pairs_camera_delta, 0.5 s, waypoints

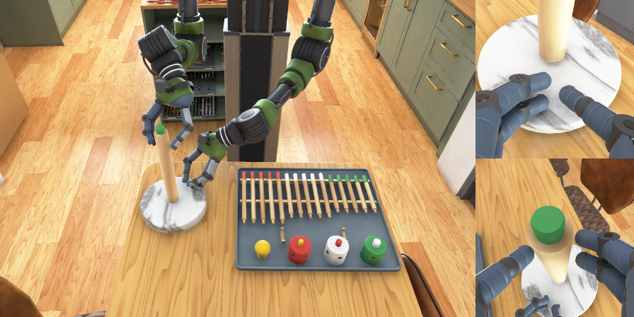R -175 -42 871, -22 97 -4, -96 -21 20, 37, tips 0 -28 145, 12 27 147, -12 26 146. L -135 61 1035, -56 82 -6, -73 -47 50, 8, tips 0 13 145, 12 -12 147, -12 -12 147. Base. Camera 1762, 0 -72 -69

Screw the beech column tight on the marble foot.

R: position x=-4 y=+0 z=-3 rotation rx=-0.7 ry=-29.1 rz=-29.1 grip=-8 thumb thumb_x=+0 thumb_y=+4 thumb_z=+0 index index_x=+0 index_y=-4 index_z=+0 middle middle_x=+0 middle_y=-4 middle_z=+0 | L: position x=+2 y=+12 z=+11 rotation rx=+1.4 ry=+0.3 rz=-0.4 grip=+8 thumb thumb_x=+0 thumb_y=+1 thumb_z=+1 index index_x=+0 index_y=-1 index_z=+0 middle middle_x=+0 middle_y=-16 middle_z=+6 | base forward=+0 left=+0 turn_left=+0.0
